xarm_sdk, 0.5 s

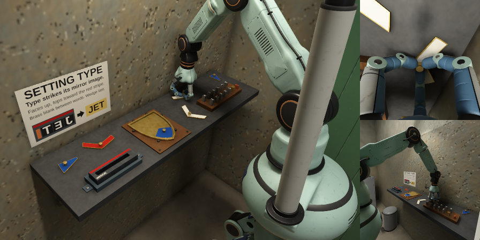R 495 -168 6, 1 0 -100, 92 -40 1, 10, tips 0 -13 133, 11 6 133, -12 7 133. Base. Camera -118 738 691, 45 -66 -60, -79 -61 8
arm.set_servo_cartesian([494.8, -167.9, 6.1, 179.3, -0.3, 66.7])
arm.set_gripper_position(63)
arm.move_thumb(0.0, -13.0, 133.0)
arm.move_index(10.7, 6.0, 133.4)
arm.move_middle(-12.4, 7.4, 132.9)
base.move(0.0, 0.0, 0.0)

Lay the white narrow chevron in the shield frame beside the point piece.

arm.set_servo_cartesian([494.7, -167.9, 5.8, 179.3, -0.3, 66.7])
arm.set_gripper_position(29)
arm.move_thumb(0.0, 5.0, 118.0)
arm.move_index(-13.7, -7.5, 108.9)
arm.move_middle(11.2, -6.2, 110.0)
